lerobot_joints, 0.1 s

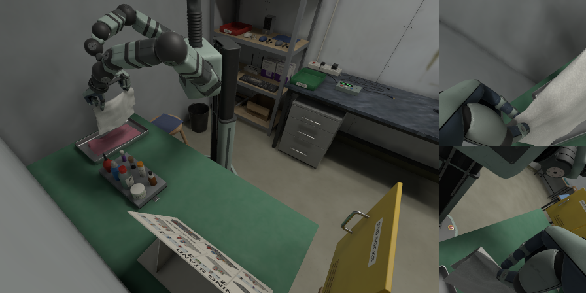R joints 124 15 69 88 49 -65 -134, 403 8 288, 0 0 -100, -75 66 0, 0, tips 12 32 103, 14 44 104, 5 38 52, -9 36 47. L joints 146 35 39 109 27 -17 -52, 516 133 286, 1 0 -100, -75 66 0, 0, tips 13 -31 103, 14 -43 104, 5 -38 53, -8 -36 47. Torso joints 746. Base. Camera 356 1017 801, -30 -67 -68, -93 37 4
{"right_j1.pos": 124.0, "right_j2.pos": 14.5, "right_j3.pos": 69.4, "right_j4.pos": 87.7, "right_j5.pos": 49.5, "right_j6.pos": -64.7, "right_j7.pos": -134.2, "right_grip.pos": 0, "right_thumb_x.pos": 11.8, "right_thumb_y.pos": 32.0, "right_thumb_z.pos": 103.4, "right_index_x.pos": 14.1, "right_index_y.pos": 43.5, "right_index_z.pos": 103.9, "right_middle_x.pos": 5.2, "right_middle_y.pos": 38.1, "right_middle_z.pos": 52.3, "right_ring_x.pos": -8.8, "right_ring_y.pos": 36.1, "right_ring_z.pos": 46.7, "left_j1.pos": 145.6, "left_j2.pos": 34.6, "left_j3.pos": 38.7, "left_j4.pos": 109.1, "left_j5.pos": 27.4, "left_j6.pos": -16.8, "left_j7.pos": -52.0, "left_grip.pos": 0, "left_thumb_x.pos": 12.8, "left_thumb_y.pos": -30.8, "left_thumb_z.pos": 103.3, "left_index_x.pos": 14.5, "left_index_y.pos": -42.6, "left_index_z.pos": 103.5, "left_middle_x.pos": 5.4, "left_middle_y.pos": -37.6, "left_middle_z.pos": 52.5, "left_ring_x.pos": -8.4, "left_ring_y.pos": -36.1, "left_ring_z.pos": 47.1, "t1.pos": 745.5, "forward.pos": 0.0, "left.pos": 0.0, "turn_left.pos": 0.0}

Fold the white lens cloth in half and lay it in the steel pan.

{"right_j1.pos": 124.0, "right_j2.pos": 14.5, "right_j3.pos": 69.4, "right_j4.pos": 87.7, "right_j5.pos": 49.5, "right_j6.pos": -64.8, "right_j7.pos": -134.2, "right_grip.pos": 0, "right_thumb_x.pos": 13.8, "right_thumb_y.pos": 40.6, "right_thumb_z.pos": 100.4, "right_index_x.pos": 15.1, "right_index_y.pos": 37.0, "right_index_z.pos": 101.6, "right_middle_x.pos": 5.1, "right_middle_y.pos": 37.5, "right_middle_z.pos": 53.2, "right_ring_x.pos": -8.7, "right_ring_y.pos": 35.7, "right_ring_z.pos": 47.3, "left_j1.pos": 145.6, "left_j2.pos": 34.6, "left_j3.pos": 38.7, "left_j4.pos": 109.0, "left_j5.pos": 27.4, "left_j6.pos": -16.8, "left_j7.pos": -52.0, "left_grip.pos": 0, "left_thumb_x.pos": 13.7, "left_thumb_y.pos": -38.7, "left_thumb_z.pos": 100.7, "left_index_x.pos": 15.5, "left_index_y.pos": -36.2, "left_index_z.pos": 100.9, "left_middle_x.pos": 5.3, "left_middle_y.pos": -37.4, "left_middle_z.pos": 52.9, "left_ring_x.pos": -8.3, "left_ring_y.pos": -35.3, "left_ring_z.pos": 47.8, "t1.pos": 745.5, "forward.pos": 0.0, "left.pos": -0.2, "turn_left.pos": 0.0}
